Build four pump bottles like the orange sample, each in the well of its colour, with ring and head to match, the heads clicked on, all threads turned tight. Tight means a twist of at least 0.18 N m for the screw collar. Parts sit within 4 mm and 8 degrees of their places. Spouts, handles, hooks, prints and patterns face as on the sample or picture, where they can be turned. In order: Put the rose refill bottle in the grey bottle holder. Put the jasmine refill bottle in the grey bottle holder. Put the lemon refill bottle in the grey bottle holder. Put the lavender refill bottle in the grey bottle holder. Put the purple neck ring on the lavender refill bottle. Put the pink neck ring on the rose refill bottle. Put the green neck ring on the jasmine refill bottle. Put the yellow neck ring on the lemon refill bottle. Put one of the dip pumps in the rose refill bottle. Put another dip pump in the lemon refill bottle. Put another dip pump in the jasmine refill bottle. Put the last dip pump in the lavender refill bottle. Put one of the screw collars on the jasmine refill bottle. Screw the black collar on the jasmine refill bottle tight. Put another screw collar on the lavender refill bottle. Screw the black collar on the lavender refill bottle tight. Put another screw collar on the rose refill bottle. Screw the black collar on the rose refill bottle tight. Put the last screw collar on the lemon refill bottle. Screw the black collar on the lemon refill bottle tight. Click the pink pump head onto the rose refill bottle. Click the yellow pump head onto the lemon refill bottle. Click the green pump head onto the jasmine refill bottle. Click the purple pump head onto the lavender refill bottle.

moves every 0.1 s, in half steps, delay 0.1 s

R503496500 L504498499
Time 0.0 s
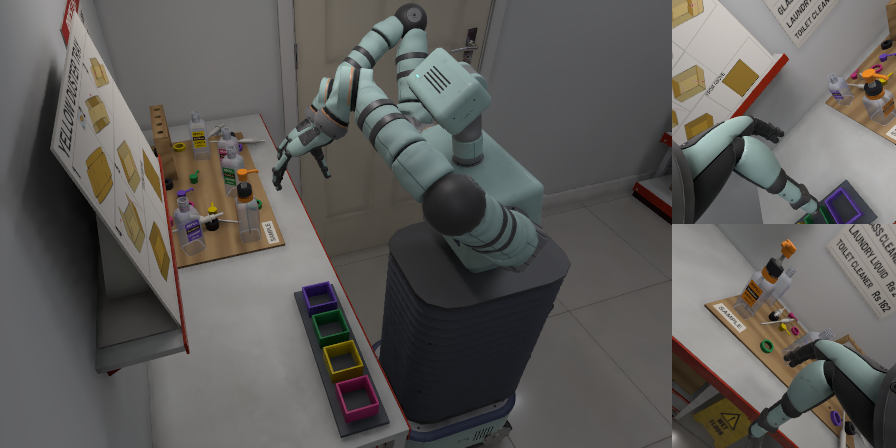C541 R480690538500600500405500469081t513490603i518589604m503590605e554610584 L487640445500600501595500531081t513510603i518411604m503410605e547611389

R503492500 L504494499
R504484499e497488500 L504484499e508484503
R504474499e496474501 L506474500e514468507
R506464500500500503500e492466507 L508464501500500503500e517460507
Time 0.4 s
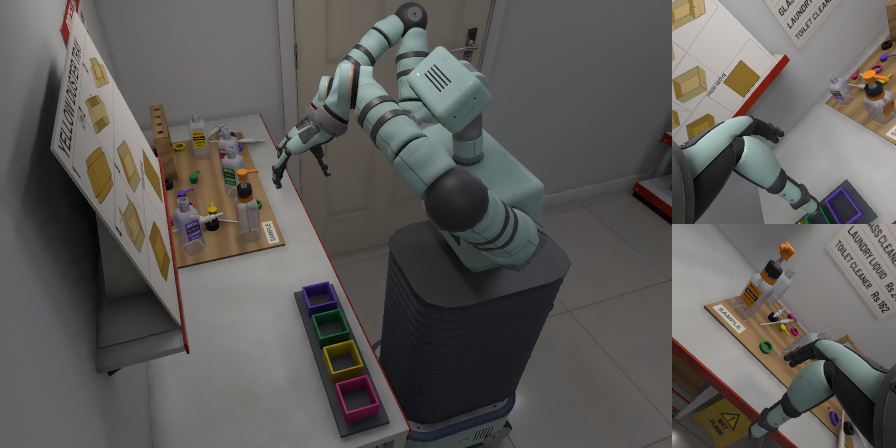C541 R480688538500600500405500469081t513490603i518589604m503590605e555610584 L487638445500600501595500531081t513510603i518411604m503410605e548610389

R507458502e491462508 L507458499e515456508
R504450502e492458509 L504452499e514452509
R503446500e495458510 L502446499e515450511
R502448499e494460508 L502448499e514454509
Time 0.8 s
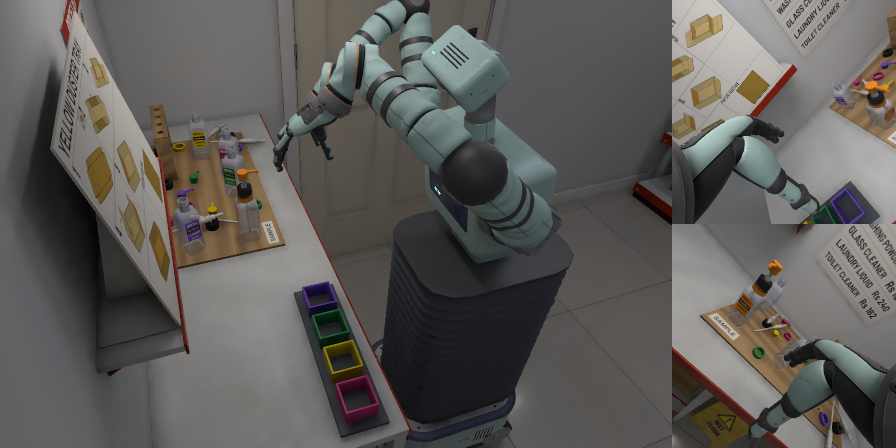C541 R480678539499600500405499469081t513490603i518589604m503590605e555601586 L488628446499600500595501531081t513510603i518411604m503410605e552599391

R502456499e491464508 L503458497e509458508
R502462499e489466509 L503464497e508462506
R503460497e492466509 L502462499e508462506
R503458500e492466509 L502460499e507462508
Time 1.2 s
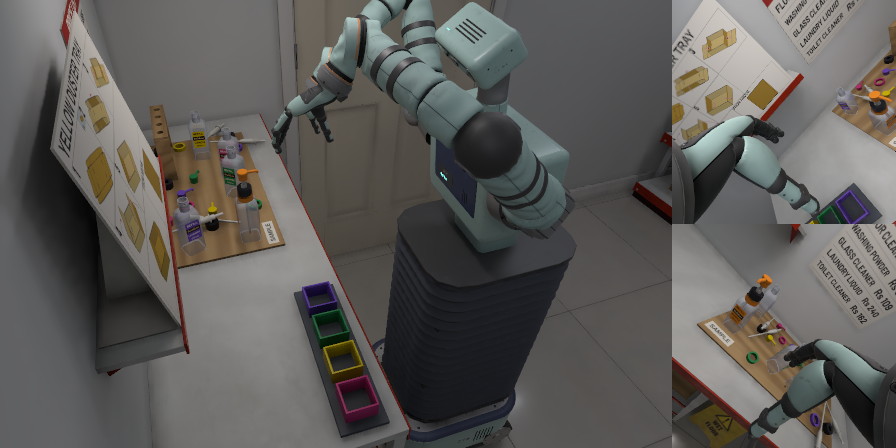C541 R480668538499600500405499469081t513490603i518589604m503590605e554593588 L488619446499600500595500531081t513510603i518411604m503410605e555589393

R503458500e492466509 L504458499e507460505
R503456500e492466509 L504456499e508460506
R502458499e492466509 L503460497e505462506
R503458497e492466507 L502460496e505462506
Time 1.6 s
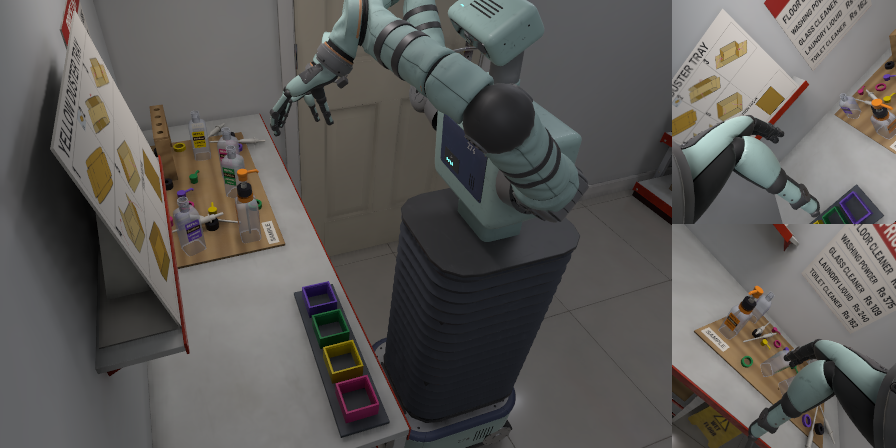C541 R480659539499600500405499469081t513490603i518589604m503590605e553585590 L488610446499600500595501531081t513510603i518411604m503410605e557580395

R503460497e492466507 L500460497e505462506
R502458499e494466508 L502460499e505460506
R503456500e495466507 L503458497e505460506
R503458500e495464504 L503458497e504460505
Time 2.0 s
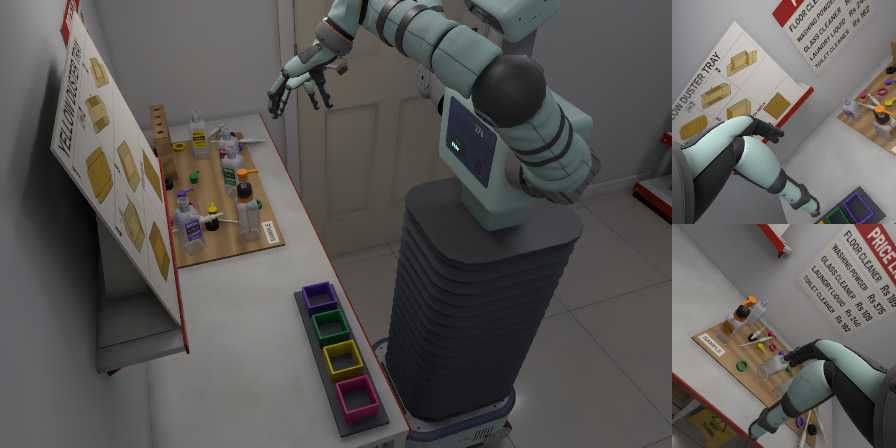C541 R480650538499600500405499469081t513490603i518589604m503590605e552577591 L488601446499600500595500531081t513510603i518411604m503410605e559571396

R503458500e494464502 L503460497e502462506
R503456497500500500500e495464504 L502458499e502460506
R503458497e496462501 L502458499e502460506
R502460499e494460500 L503460497e501462504
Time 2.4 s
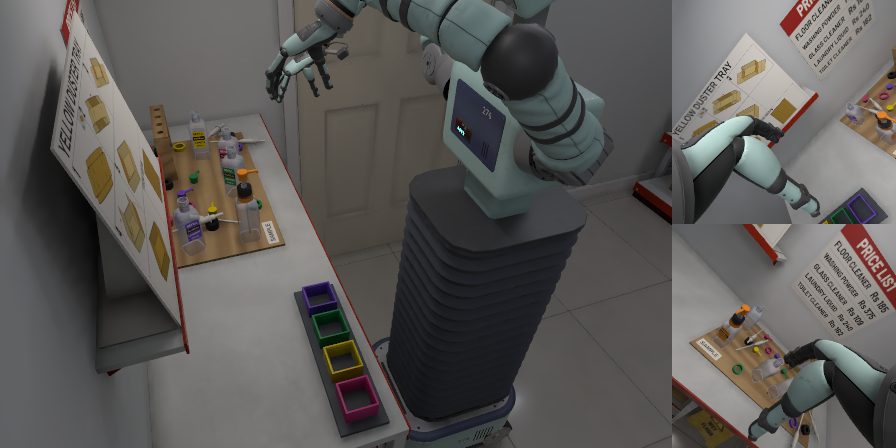C541 R480641538499600500405499469081t513490603i518589604m503590605e552569592 L488592446499600500595501531081t513510603i518411604m503410605e560561397

R502458499500500500500e496460498 L503460497e501462504
R502458499e497460500 L502460499502500499500e501462504
R504462499e496460498 L502464499e500462503
R503468497e492458497 L503470497500500500500e500464500
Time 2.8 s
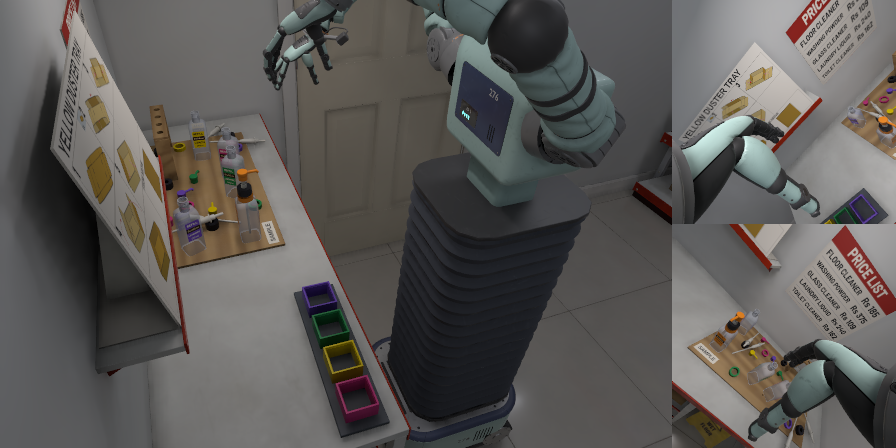C541 R480633538500600500405500469081t513490603i518589604m503590605e551560592 L487584446500600501595500531081t513510603i518411604m503410605e560553398

R502478499e492470497 L503480497e499474498
Re496486498 L502490496e500488500
hold
hold
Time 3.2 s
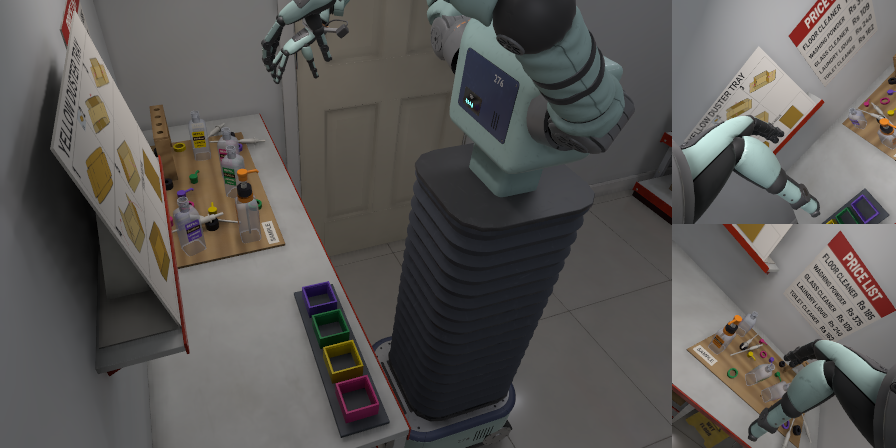C541 R480630538500600500405500469081t513490603i518589604m503590605e550553591 L487581445500600501595500531081t513510603i518411604m503410605e560547398

hold
hold
hold
B500500503
B501499511
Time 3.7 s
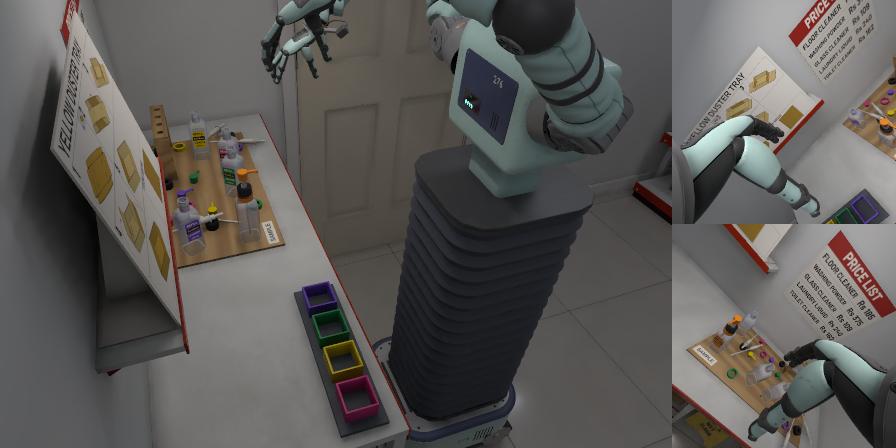C541 R479630538500600500405500469081t513490603i518589604m503590605e550553591 L487581445500600501595500531081t513510603i518411604m503410605e561547398

B502497523
B502496534
B503495544
B504494553
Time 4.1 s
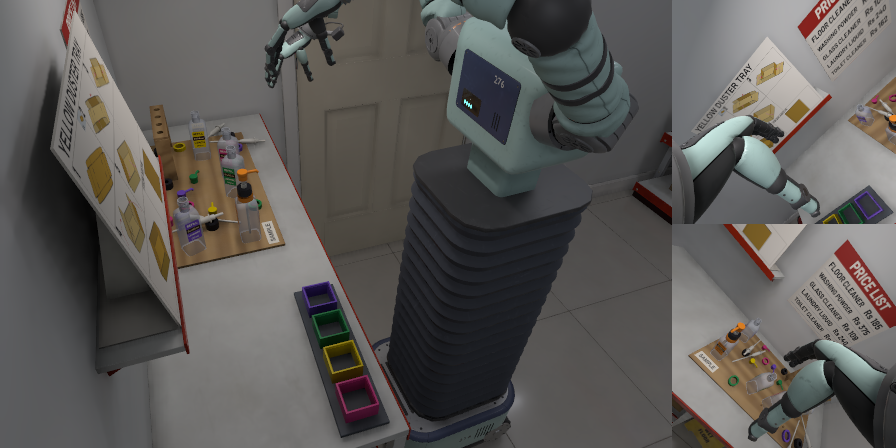C541 R475630531500600500407500463081t513490603i518589604m503590605e542553589 L489581439500600501593500537081t513510603i518411604m503410605e565547396

B505493561
B505493567
B505493572
B505492575
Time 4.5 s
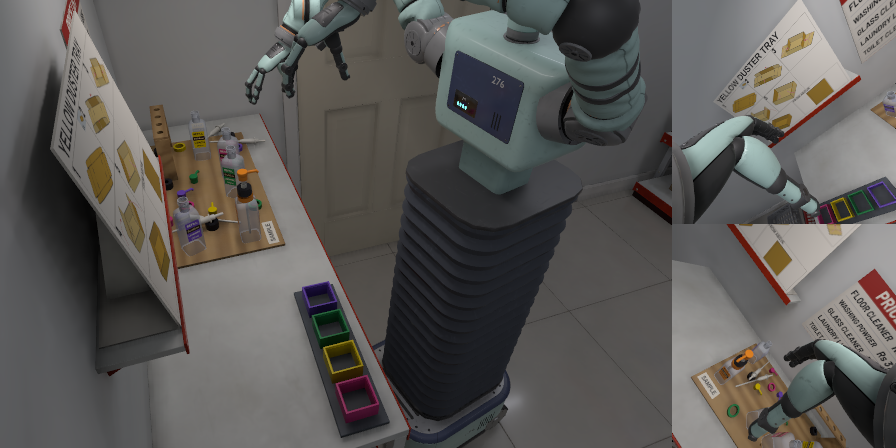C541 R466630511500600500415500447081t513490603i518589604m503590605e521553579 L497581422500600501585500553081t513510603i518411604m503410605e580547394

B506491575
B506492575
B505492573
B505492569
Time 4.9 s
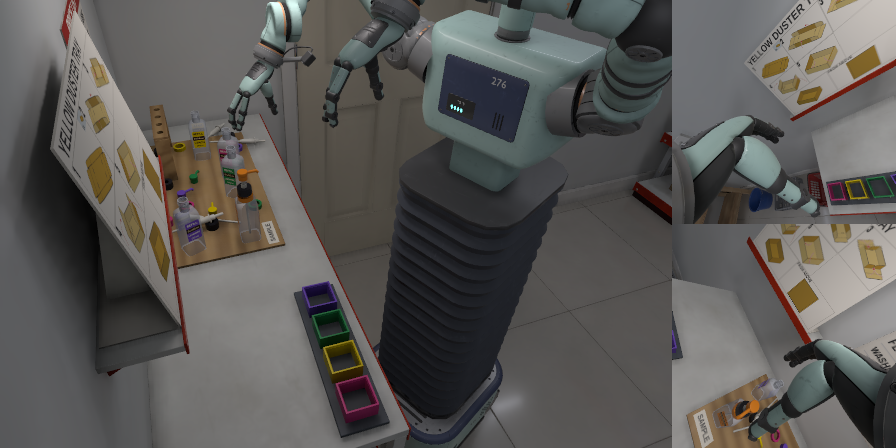C541 R461630482500600500430500429081t513490603i518589604m503590605e498553562 L511581403500600501570500572081t513510603i518411604m503410605e598547395

B505493563
B504494556
B503495548
R507494502500500500500 B503496538
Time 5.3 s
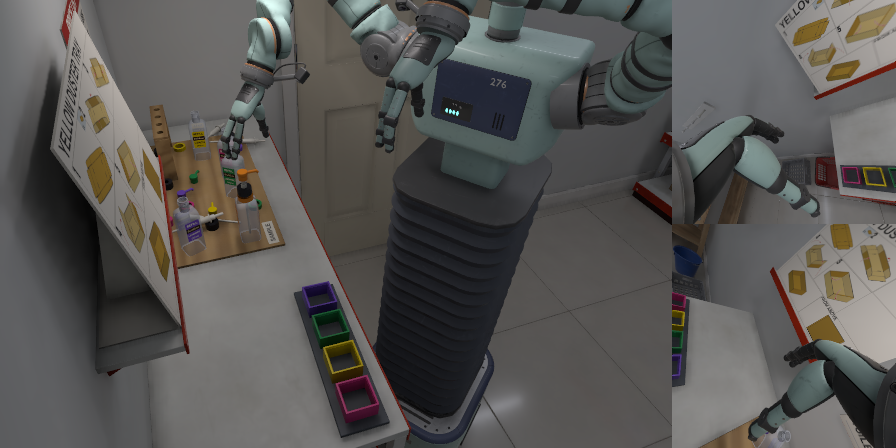C541 R461630457500600500446500416081t513490603i518589604m503590605e482553543 L526581390500600501554500584081t513510603i518411604m503410605e613547400

B502497527
B501498516
hold
R503496503
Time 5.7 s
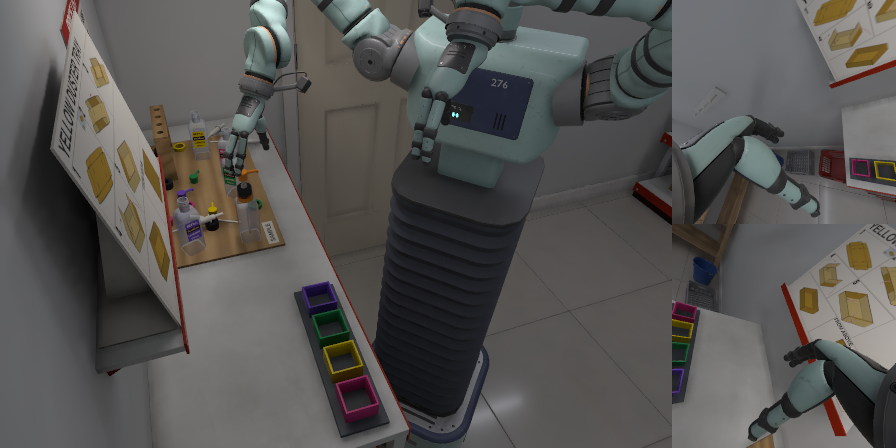C541 R463630446500600500453500412081t513490603i518589604m503590605e477553534 L534581385499600501546500589081t513510603i518411604m503410605e620547403

hold
hold
hold
hold
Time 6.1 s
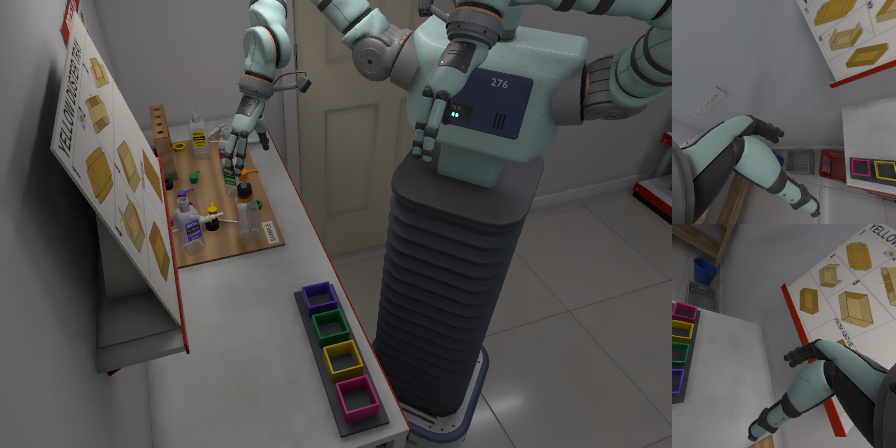C541 R463630446500600500453500412081t513490603i518589604m503590605e476553534 L534580385500600500546500589081t513510603i518411604m503410605e619547403

Re484520509
Re463550522
Re456566525
Re459566520
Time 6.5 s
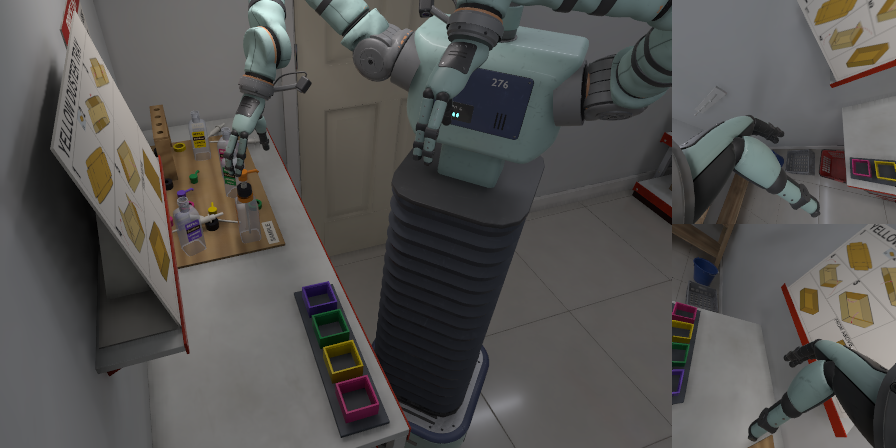C541 R463630446500600500453500412081t513490603i518589604m503590605e473558536 L534581385499600501546500589081t513510603i518411604m503410605e619547403

Re468556512
Re480538507
hold
hold
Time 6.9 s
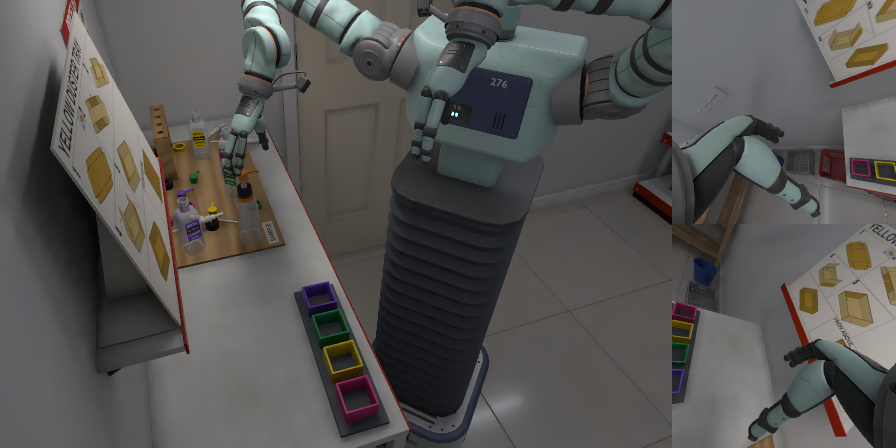C541 R463630447500600500453500412081t513490603i518589604m503590605e466570540 L533580385500600500546500589081t513510603i518411604m503410605e619547402

hold
hold
R503494503 L505500503
R503484503500502500500t500501500i500499500m500499500 L514516504500506500500
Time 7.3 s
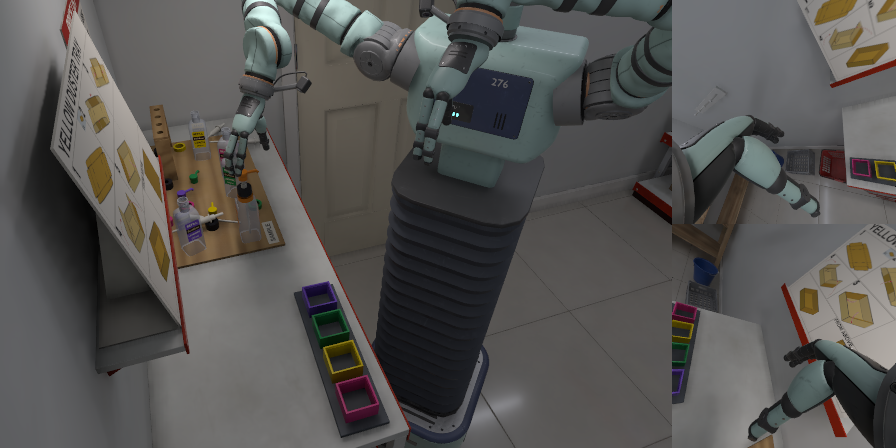C541 R463630446500600500453500412081t513490603i518589604m503590605e465571540 L534581385499600501546500589081t513510603i518411604m503410605e619547402

R501474504500506500500 L525536505500512500500
R500474506500510500500 L541558504500520500500
R495482512500516500500 L552574505500526500500
R482490529500524500500 L556580507500526500500
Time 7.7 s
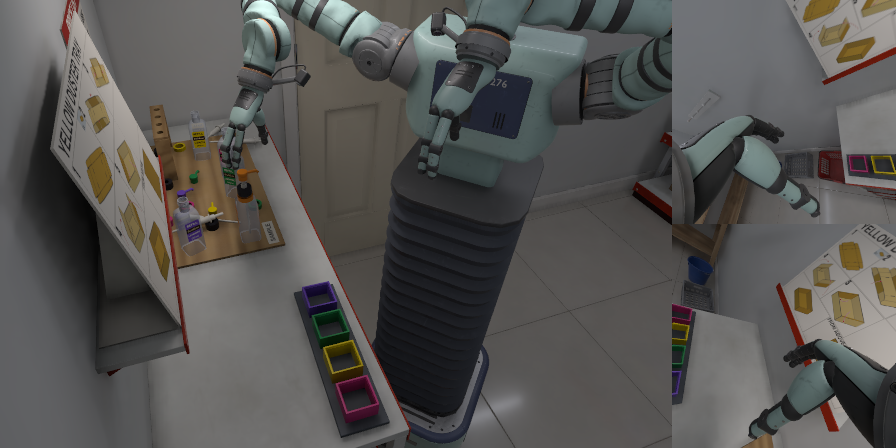C541 R462626447500600500450500414081t513491603i518588604m503589605e465572541 L538589386500600500554500584081t513510603i518411604m503410605e626551398

R467498545501530502500 L555580508500526500500
R452510563501532502500 L549580510502528499500
R444518578500532500500 L549582510502528499500
R443524587500530500500 L552582508502526499500
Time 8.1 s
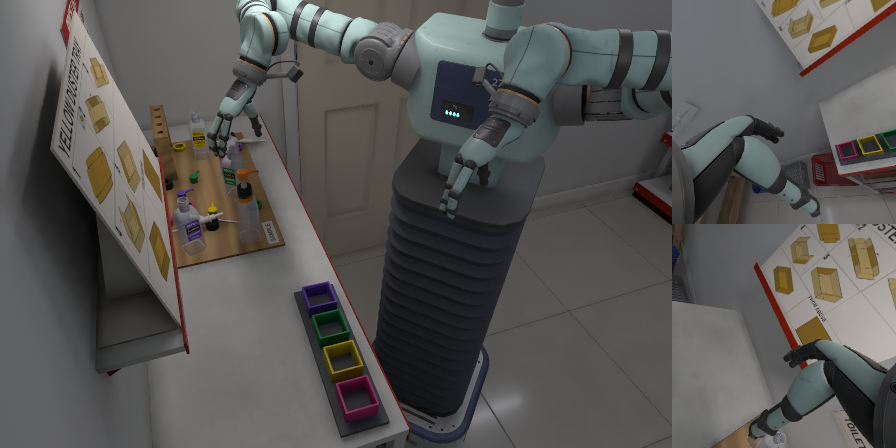C541 R455626456500600500433500426081t513491603i518588604m503589605e460594547 L550608387499600500571501571081t513510603i518411604m503410605e641562391

R449528587501526502500 L555582508502526499500
R454530588503524503500 L555582508500526500500
R457530588504524502500 L556582507500526500500
R459532589504524502500 L555584505502528499500
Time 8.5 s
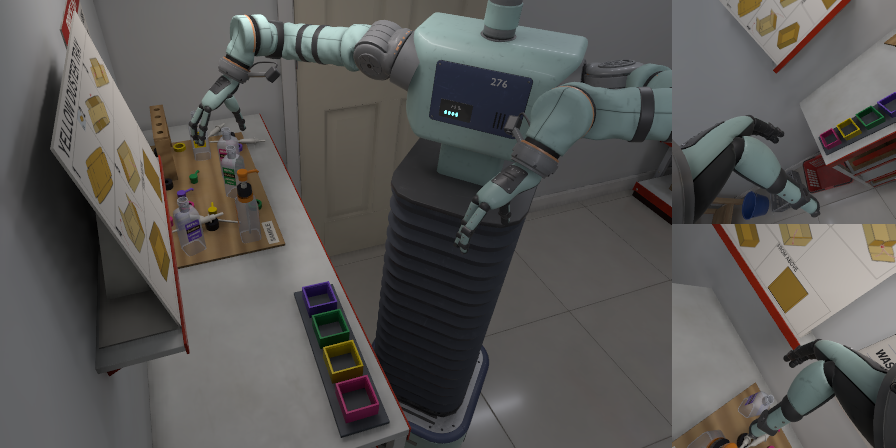C541 R443633475501600499419500441081t513491603i518588604m503589605e467615559 L561627389500600500584501555081t513510603i518411604m503410605e654575389

R461536590501522502500 L552582508502528499500
R464536590501520502500e556562536 L552582508500526500500
R467536593501520502500e558558529 L552582508500526500500
R471538594501522502500e559550528 L552582508500526500500
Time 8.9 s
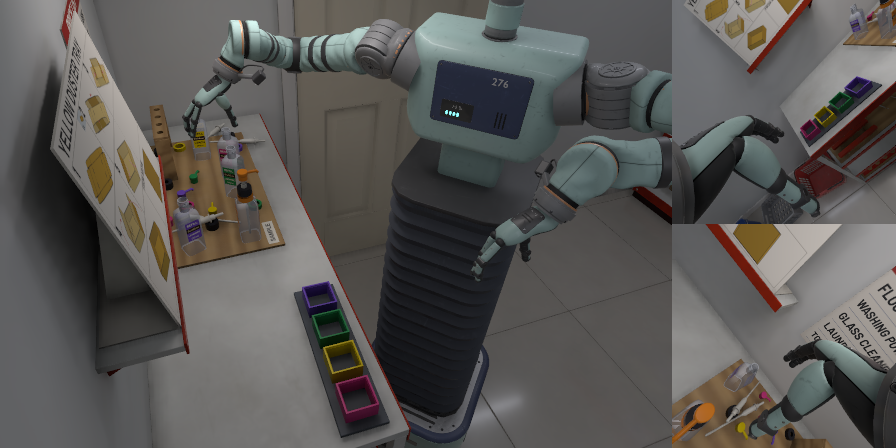C541 R434641494500600499411500455081t513491603i518588604m503589605e479629568 L573646390500600500593500536081t513510603i518411604m503410605e667586391

R475538593503522500500e559544525 L552580508500528500500
R478538593503520500500e558542518 L551580506502528499500
R481538594501522502500 L548576506502524499500
R484540594501522502500 L539562505500520500500
